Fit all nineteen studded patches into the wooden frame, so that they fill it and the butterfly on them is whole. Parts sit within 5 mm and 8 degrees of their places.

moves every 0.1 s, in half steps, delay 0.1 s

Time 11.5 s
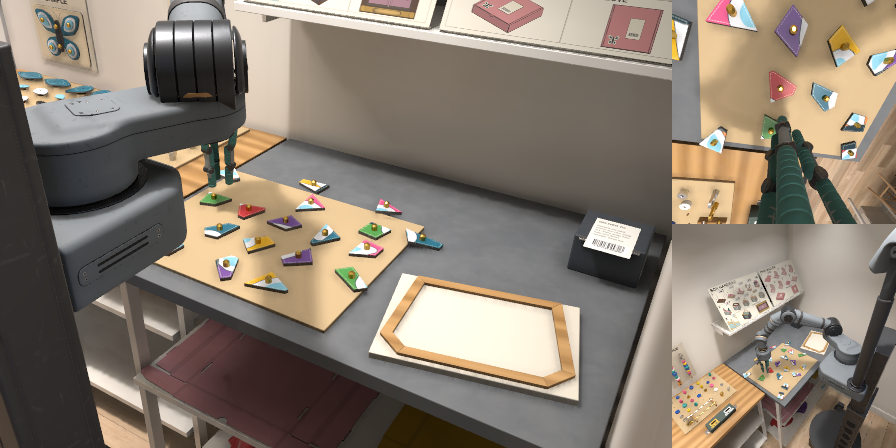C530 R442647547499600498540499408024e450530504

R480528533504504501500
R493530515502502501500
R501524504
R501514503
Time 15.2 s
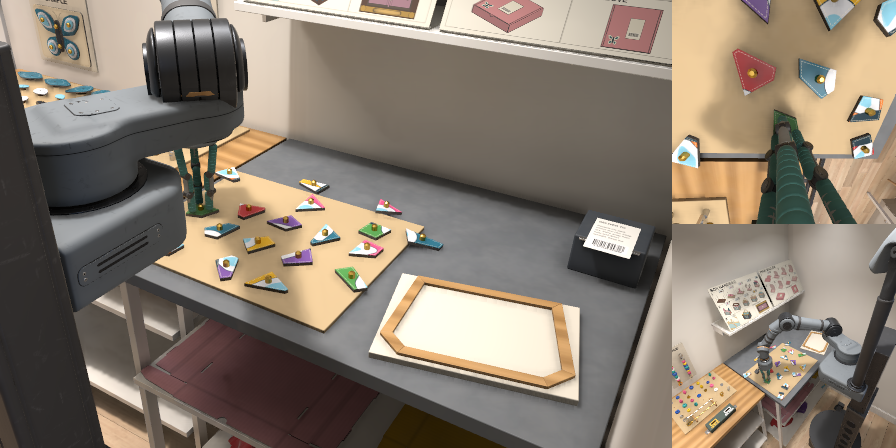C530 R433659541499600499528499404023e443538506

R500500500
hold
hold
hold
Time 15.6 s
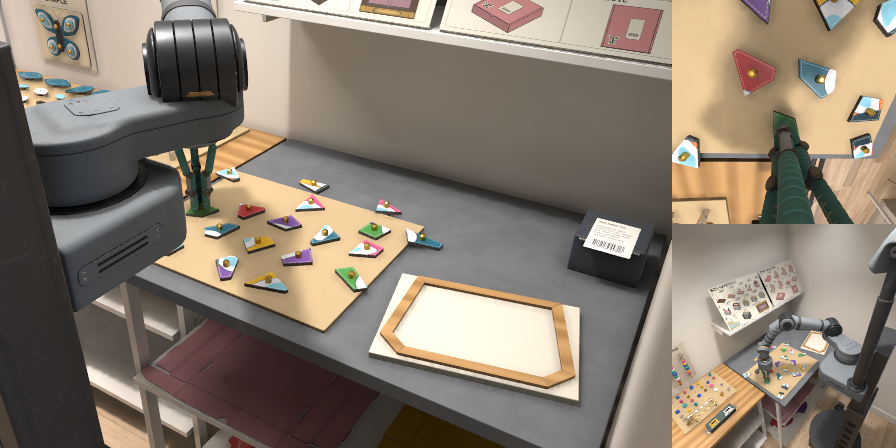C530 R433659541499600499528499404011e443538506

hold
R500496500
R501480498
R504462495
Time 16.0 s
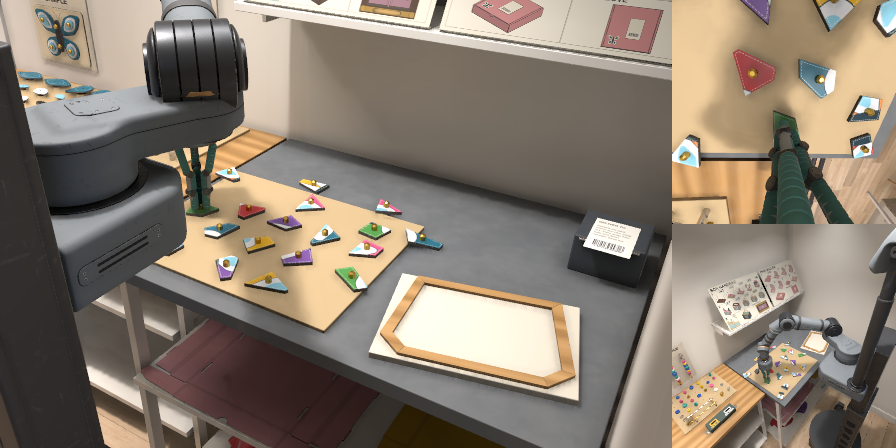C530 R433658541499600499528499404011e443537506

R518450485500498500500e517460474
R537448472500494500500e530454466
R560458453498492499500e544454458
R582472439498490499500
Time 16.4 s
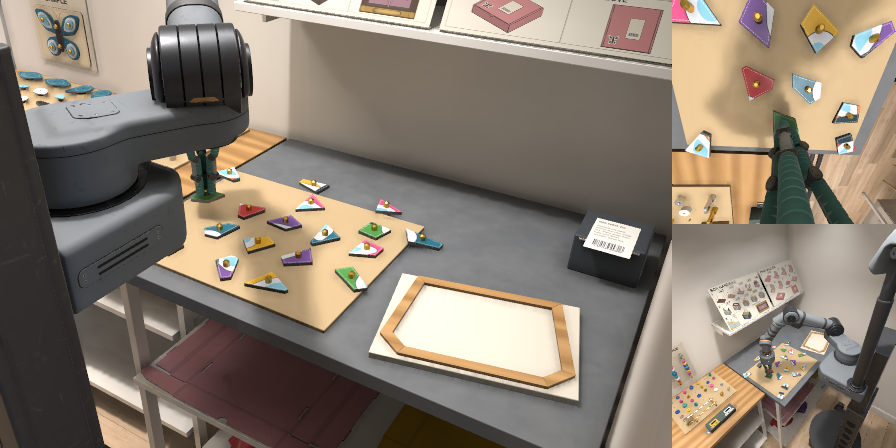C530 R439647536499600500531500405011e447529500

R593488430497488501500
R596496427497486501500
R599500424498486499500
R597502425500486500500
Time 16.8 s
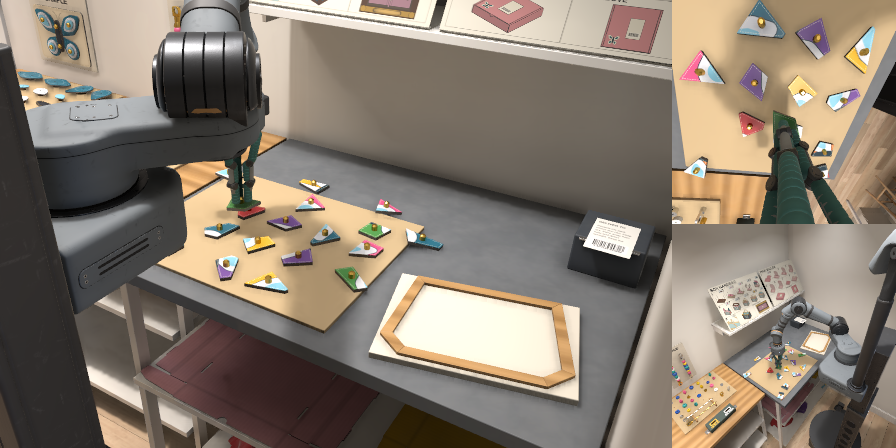C530 R459645521499600499540500408011e460521489

R599502424500486500500
R599500426499488497500
R597500425499488497500
R596500427498486499500
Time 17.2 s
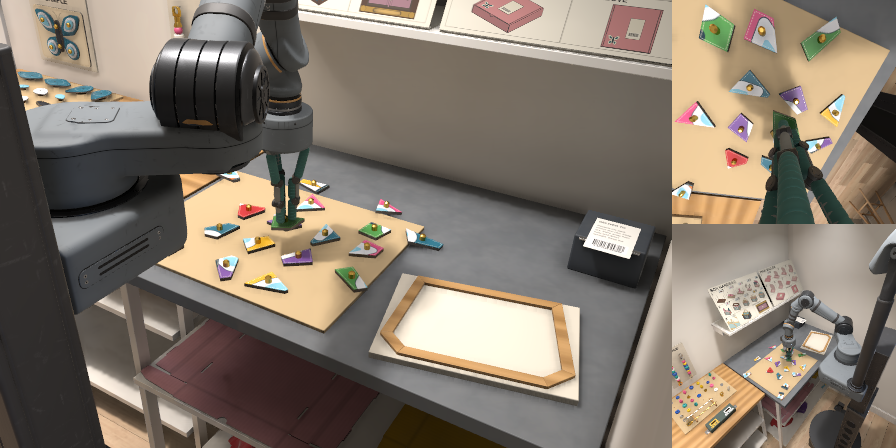C530 R481645504499600500549500413011e475517479

R597500425498486499500e568500443
R599500426500488500500
R599500424500486500500
R599502426499486497500
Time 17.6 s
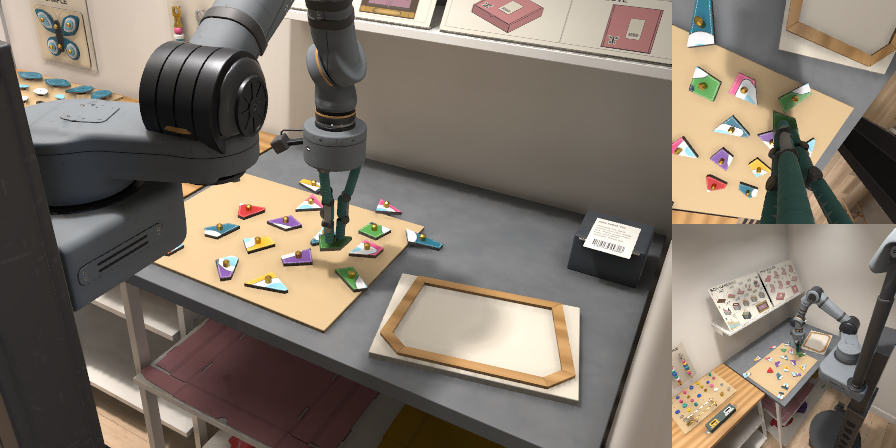C530 R503645487498600500558501418011e491516466

R598500427499486497500
R599500426499486497500
R599500424501486498500
R599500424500486500500
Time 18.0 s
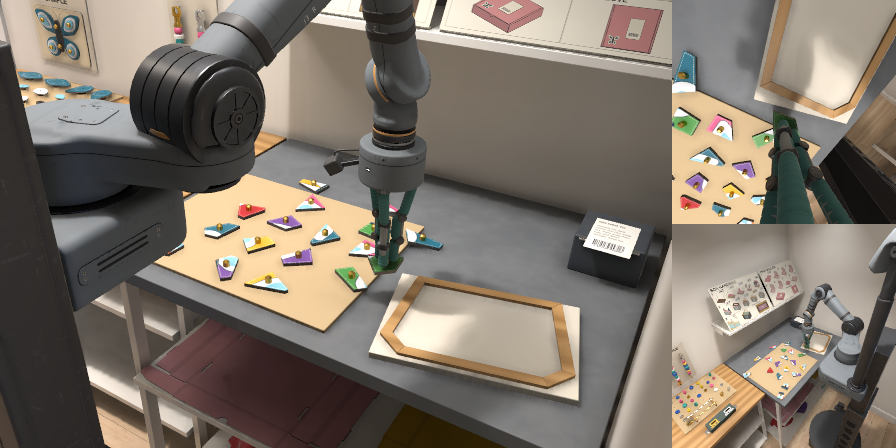C530 R524645471499600500566501425011e505517453

R599500424498486499500
R599500426499486497500
R599498426499486497500e544522439
R597498425499486497500e538530437
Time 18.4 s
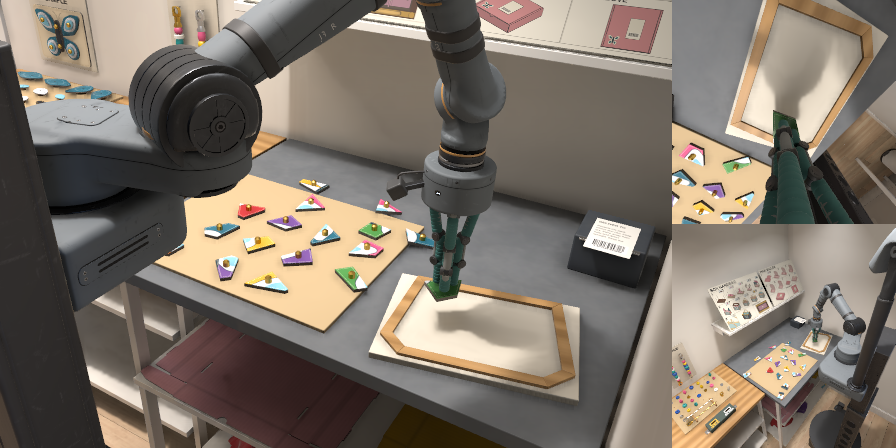C530 R546645454498600500574501433011e518520438

R599500424499488497500e541532442
R596502427501488498500
R590510433501488498500
R579518440499488497500
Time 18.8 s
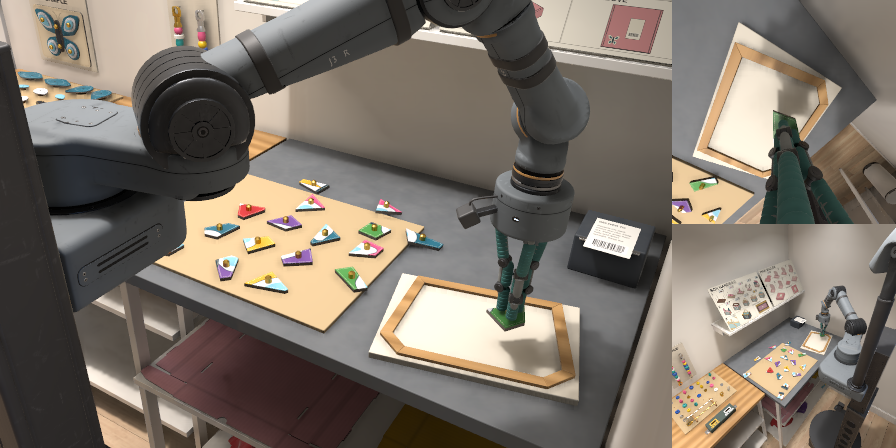C530 R568645437498600500580502440011e528527425

R556528460499492497500
R533536477499496497500
R515534492
R504524501
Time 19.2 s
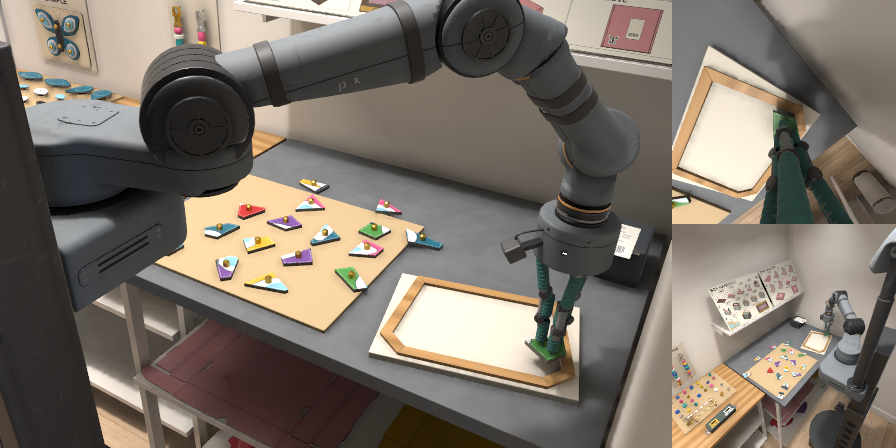C530 R578652429499600500583501444011e534538420

R499512502
hold
hold
hold
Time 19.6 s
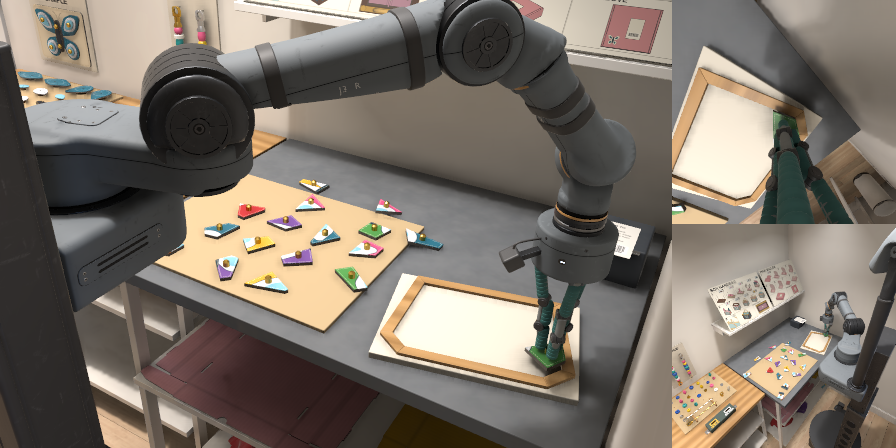C530 R578654429499600500583500444011e535541420

hold
R496502501500502500500
R493504502500506500500
R493508502
R497510501
R500510500
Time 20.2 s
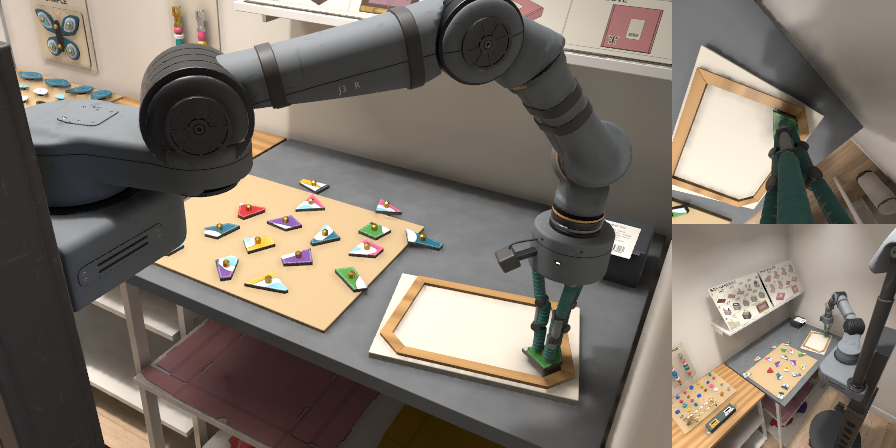C530 R577655430499600500582500442011e535541420

R500510500
R500508500
R501504498
R504502495
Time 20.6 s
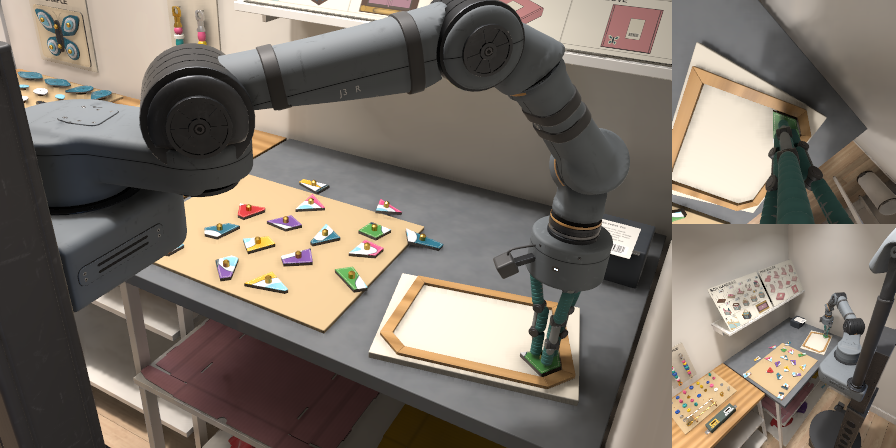C530 R577658430499600500582500442011e535542420

R504502495
R501504498
hold
R500500500
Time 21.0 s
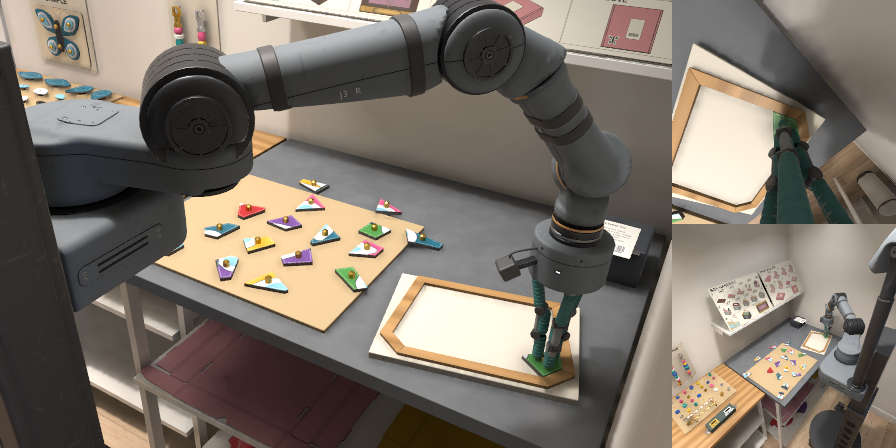C530 R577658429499600500582500442011e535543420

R500500500
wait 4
R500500500500500500510
R500500500500500500508
hold
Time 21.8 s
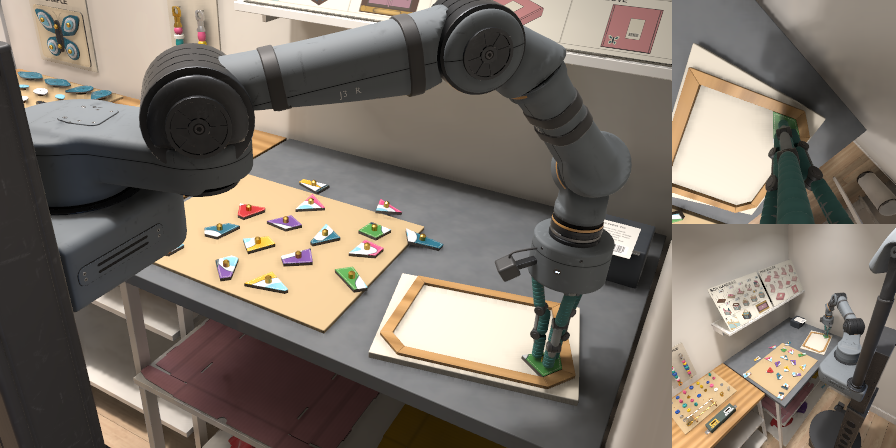C530 R577658429499600500582500442012e535543420

hold
R500498500
R499486502
R497472503
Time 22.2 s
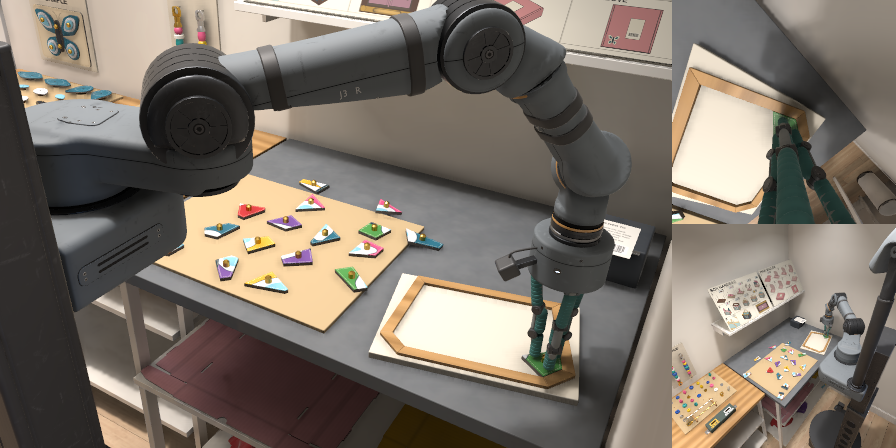C530 R577658429499600500582500442019e535543420

R492462518499502502500
R483460539501504503505
R471470573501504503500
R461482599501506504500
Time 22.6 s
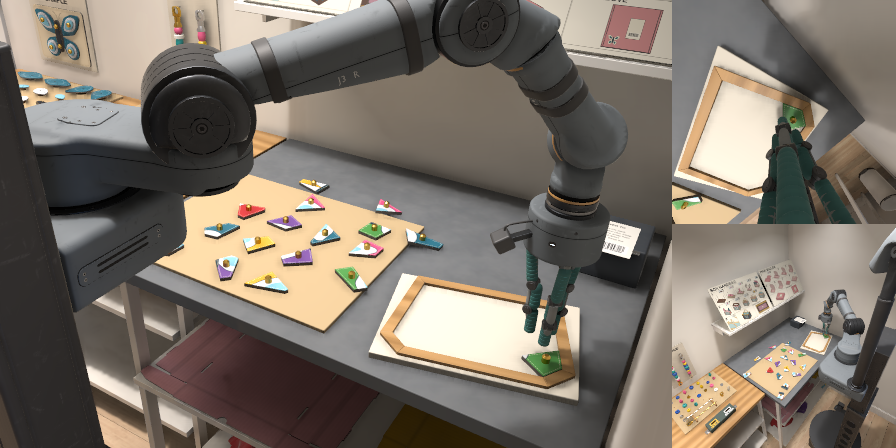C530 R575650435499600500580501441023e533536422

R454492618503508505500
R451498621503510505500
R452500619503508505500
R451500621503508505500
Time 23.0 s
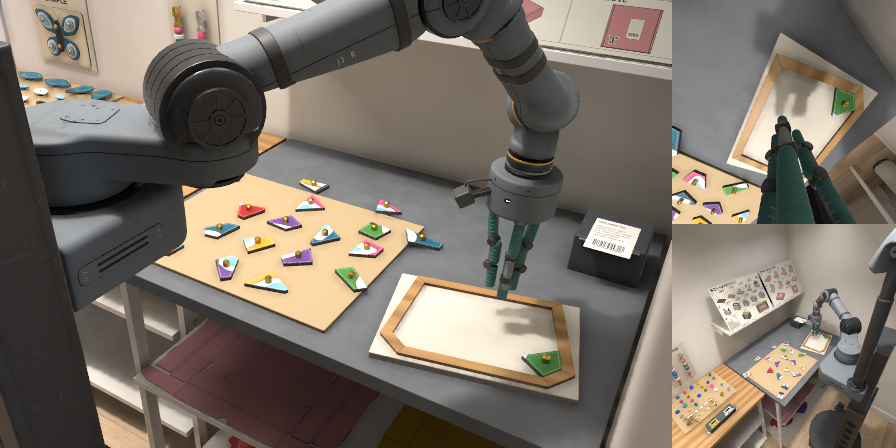C530 R565648461495600502576505436024e529533438

R453502621504508506500
R453502621504508506500
R454500619503508505500
R453498621503508505500e470528570
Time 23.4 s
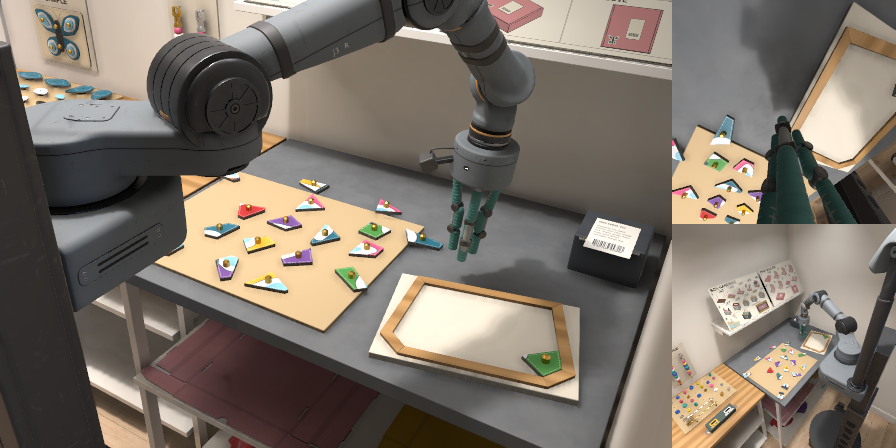C530 R554648487491600504572509431024e524536455

R456502612503508503500e472530564
R461508599503508503500
R472520571503506503500
R483532543
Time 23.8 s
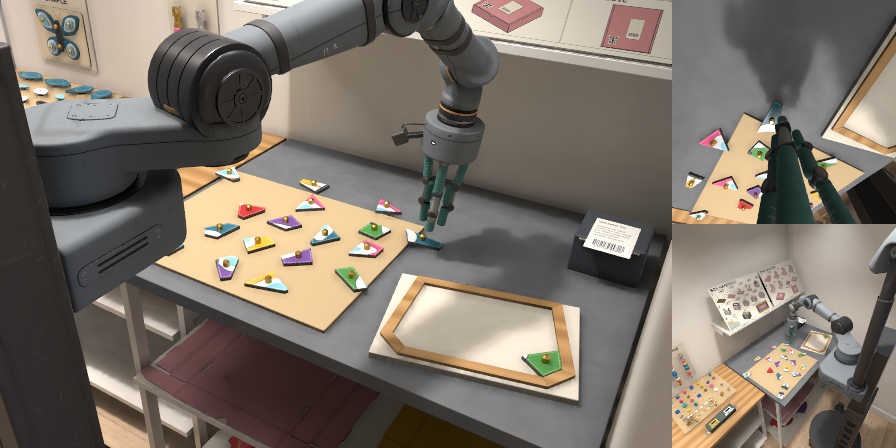C530 R545649511488599505567512427024e518542471

R496532518
R501526504
R502516501
R500506500
